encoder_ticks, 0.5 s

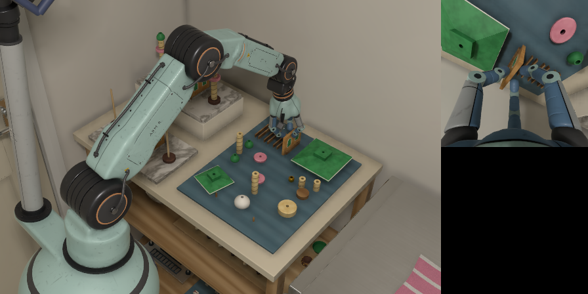R joints 1 39 80 -6 42 -90, 622 -27 82, 19 -8 -98, -5 99 -9, 21, tips 0 -18 147, 16 10 147, -16 9 147. Torso joints 279. Base. Camera -419 -787 1180, 52 53 -67, 71 -70 0
2056,2491,2960,1976,2528,1028,21,0,-18,147,16,10,147,-16,9,147,279,0,0,2048

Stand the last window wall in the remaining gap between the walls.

2056,2500,2963,1974,2516,1030,0,0,-15,146,7,4,146,-6,3,147,279,0,0,2048
